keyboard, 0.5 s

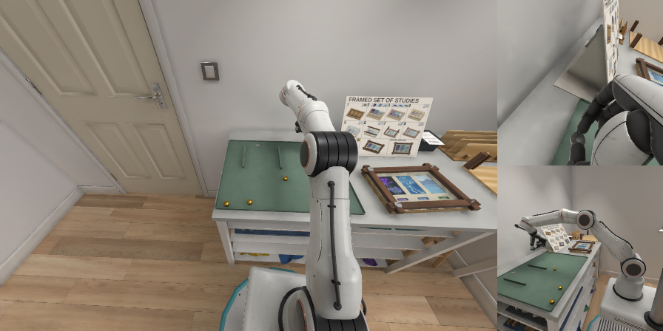R 315 519 768, 1 97 24, 100 -1 -4, 6, tips 24 45 155, 26 83 157, 9 62 92, -14 59 83, -31 58 75. Base. Camera 609, 0 71 70, 100 0 0

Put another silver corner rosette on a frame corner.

> r11 x6 middle 0 1 -1 ring 0 1 -1
